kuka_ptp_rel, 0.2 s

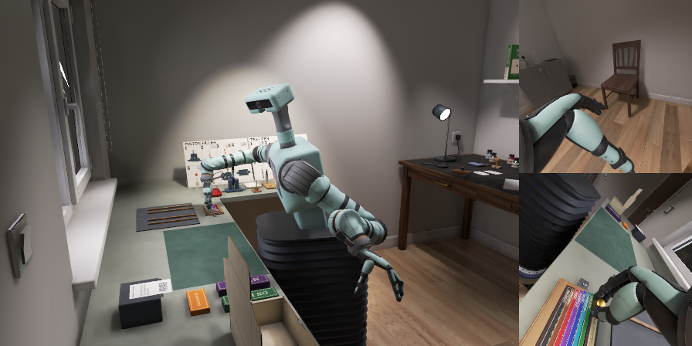R joints 15 81 -10 104 137 -82 -47, 408 -368 42, -1 -1 -100, 14 99 -1, 13, tips 13 24 105, 21 47 106, 6 51 105. L joints -40 7 77 138 55 -118 147, -48 628 116, 23 52 -82, 91 -42 -2, 81, tips 13 10 103, 18 -89 104, 3 -90 105. Torso joints 171. Base. Camera 316 1463 649, -9 -97 -24, -100 9 -2

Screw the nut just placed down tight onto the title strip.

R: PTP_REL {A1 -12.49, A2 4.88, A3 6.42, A4 8.25, A5 -15.45, A6 22.45, A7 18.13}
R: GRIP(0.0)
R: SET_thumb({thumb_x 0.8, thumb_y 8.4, thumb_z -1.9})
R: SET_index({index_x 0.0, index_y 0.5, index_z -0.7})
R: SET_middle({middle_x -1.0, middle_y -5.4, middle_z -0.8})
L: PTP_REL {A1 0.11, A2 -0.03, A3 -0.22, A4 -0.01, A5 -0.32, A6 0.01, A7 -0.01}
SET_torso({t1 0.8})
